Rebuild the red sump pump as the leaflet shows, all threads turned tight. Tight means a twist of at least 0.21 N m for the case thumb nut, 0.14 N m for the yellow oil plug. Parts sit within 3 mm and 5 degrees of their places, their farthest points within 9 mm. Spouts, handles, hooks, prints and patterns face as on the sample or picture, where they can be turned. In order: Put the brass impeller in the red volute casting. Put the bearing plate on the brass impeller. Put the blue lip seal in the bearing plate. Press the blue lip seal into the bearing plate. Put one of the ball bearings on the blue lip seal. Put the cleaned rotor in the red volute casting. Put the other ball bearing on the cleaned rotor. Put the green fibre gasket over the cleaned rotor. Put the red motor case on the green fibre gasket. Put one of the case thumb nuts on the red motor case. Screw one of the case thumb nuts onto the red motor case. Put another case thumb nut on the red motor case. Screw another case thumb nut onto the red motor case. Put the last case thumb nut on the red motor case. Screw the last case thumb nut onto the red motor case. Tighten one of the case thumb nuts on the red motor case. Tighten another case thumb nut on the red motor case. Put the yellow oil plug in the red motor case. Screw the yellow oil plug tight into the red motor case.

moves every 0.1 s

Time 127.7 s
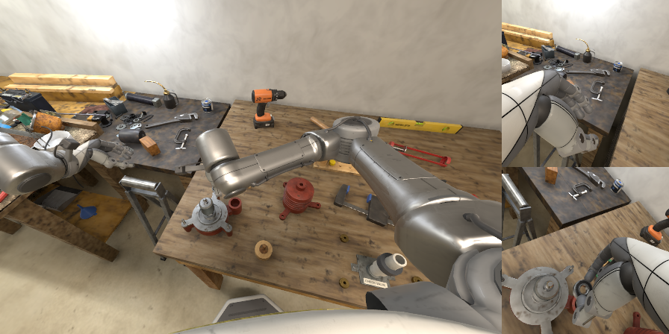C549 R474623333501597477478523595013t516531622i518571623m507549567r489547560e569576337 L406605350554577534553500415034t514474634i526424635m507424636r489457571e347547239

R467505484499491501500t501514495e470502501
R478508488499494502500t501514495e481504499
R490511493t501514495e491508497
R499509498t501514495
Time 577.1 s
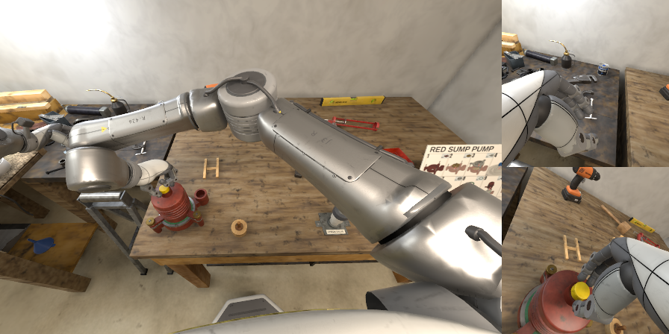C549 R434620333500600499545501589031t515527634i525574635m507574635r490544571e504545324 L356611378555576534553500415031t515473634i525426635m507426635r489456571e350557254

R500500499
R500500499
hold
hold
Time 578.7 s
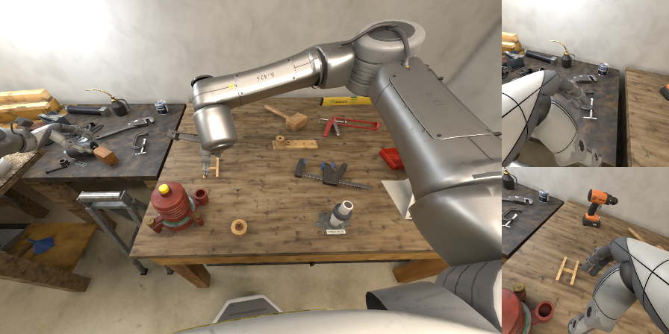C549 R472606350470595496504505600079t511503634i526598635m507599635r490544571e568531340 L356611378555576534553500415079t511496634i525402636m507401635r489456571e350557253

R549497521500489509500
R549497520499489509500
R548497520499488509500
R548498520499488509500
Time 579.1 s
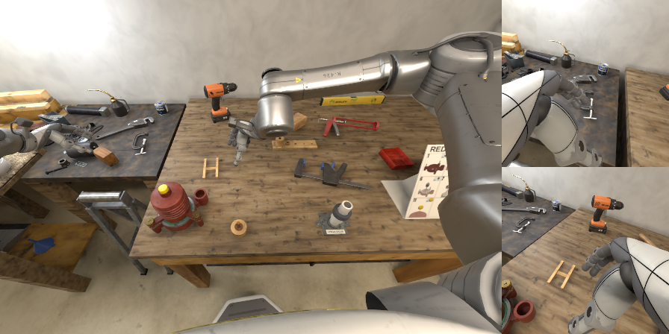C549 R492605359459591489485505599079t511503634i526598635m507599635r490544571e600533331 L355611378555576534553500415079t511496634i525402636m507401635r489456571e350557253

R547498520499488509500
R546497520500489509500
R540498518500491509500
R533498516499492507500
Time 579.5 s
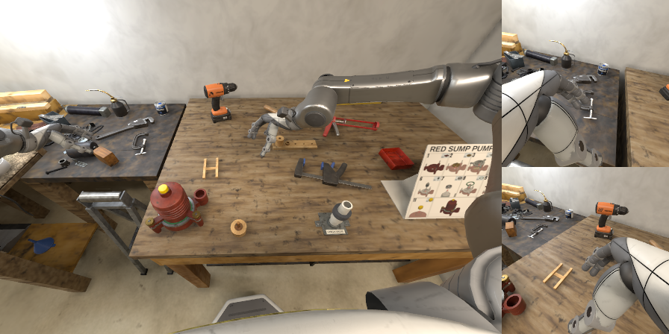C549 R511604366451585481468502595079t511503634i526598635m507599635r490544571e620535318 L355611378555576534553500415079t511496634i525402636m507401635r489456571e349557254

R524499512499494505500
R515499507500497504500
R507499503500499503500e504510497
Re499504501
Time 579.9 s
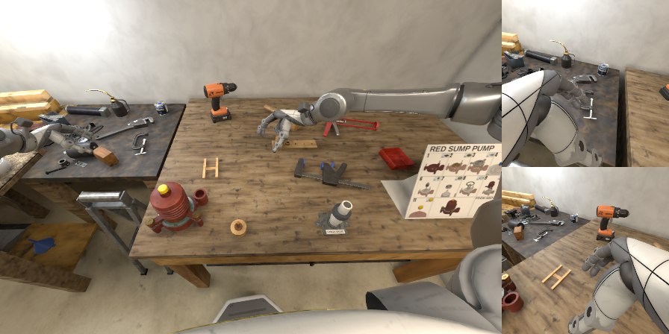C549 R518603370447582478462500593079t511503634i525598635m507599635r490544571e626541313 L355611378555576534553500415079t511496634i525402636m507401635r489456571e349557253

hold
R500500498
hold
hold
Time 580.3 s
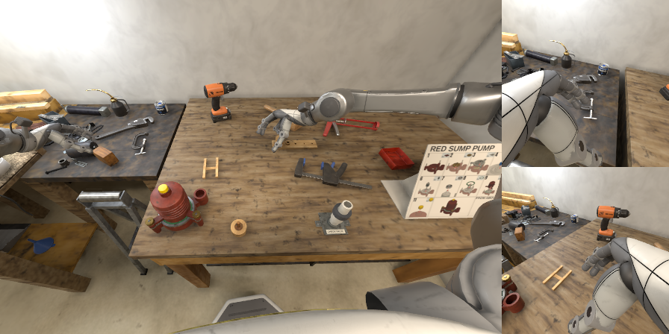C549 R518603370447582478462500593079t511503634i525598635m507599635r490544571e627541314 L355611378555576534553500415079t511496634i525402636m507401635r489456571e350557253

hold
R501500498
hold
R501499498
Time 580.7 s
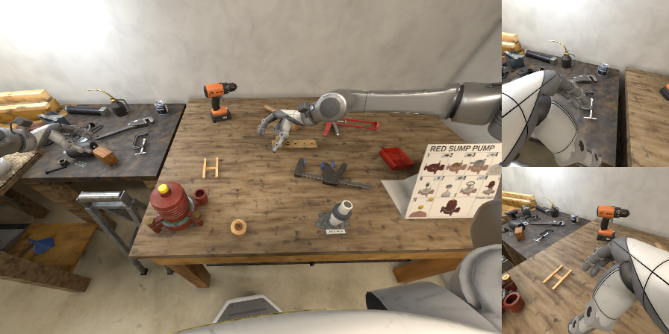C549 R518603370447582478462500593079t511503634i525598635m507599635r490544571e626541314 L355611378555576534553500415079t511496634i525402636m507401635r489456571e349557253

hold
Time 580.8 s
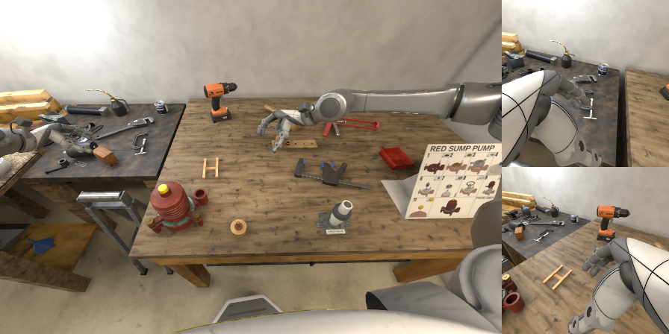C549 R518603370447582478462500593079t511503634i525598635m507599635r490544571e627541314 L355611378555576534553500415079t511496634i525402636m507401635r489456571e349557253

hold
hold
hold
hold
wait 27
done
